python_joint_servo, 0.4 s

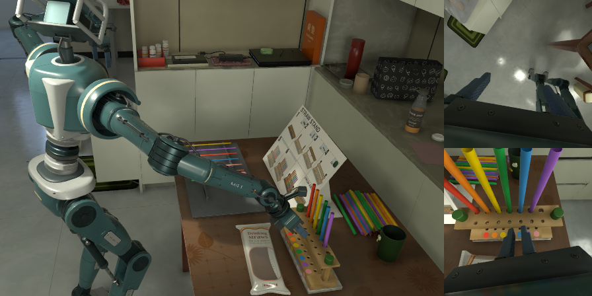R joints 62 97 -94 74 92 -21 1, 376 -742 901, 54 -34 -77, -36 -92 15, 14. L joints 1 103 9 110 106 -95 21, 353 441 1096, 0 0 -100, 0 -100 0, 110. Torso joints 423. Base. Camera -463 -1267 1766, 58 63 -52, 75 -66 4
right.servo_j([1.085, 1.688, -1.642, 1.298, 1.603, -0.370, 0.022])
right.gripper.move(0.014)
left.servo_j([0.024, 1.797, 0.159, 1.913, 1.846, -1.664, 0.371])
left.gripper.move(0.110)
torso.move(0.423)
base.move(0.000, 0.000, 0.000)

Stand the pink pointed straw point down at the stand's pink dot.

right.servo_j([1.029, 1.705, -1.589, 1.693, 0.752, -0.537, 0.403])
left.servo_j([0.023, 1.797, 0.159, 1.912, 1.847, -1.663, 0.370])
